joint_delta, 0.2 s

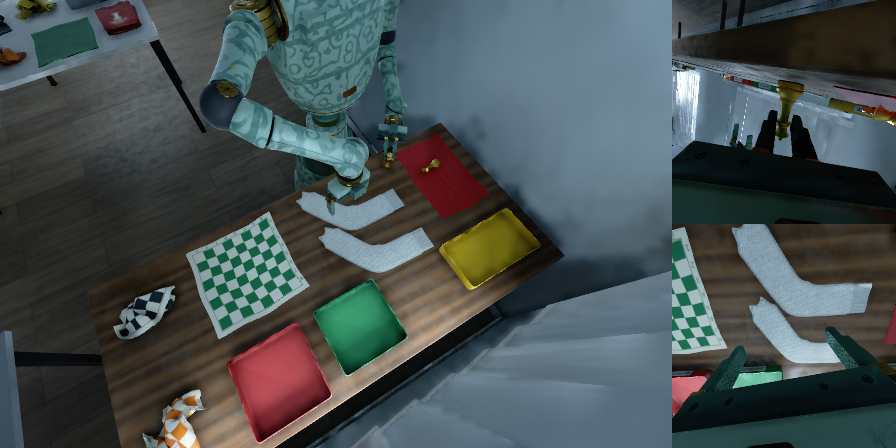R joints 105 46 -124 102 -108 74 -149, 458 -265 218, 0 0 -100, 0 100 0, 110. L joints -14 17 -27 93 120 -22 -108, 340 46 52, 65 -72 -24, 74 67 0, 20. Torso joints 406. Base. Camera 785 -566 1005, -33 26 -91, 62 78 0

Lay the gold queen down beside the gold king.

R500500500500500501500500 L540574411534536601484492 B500500500
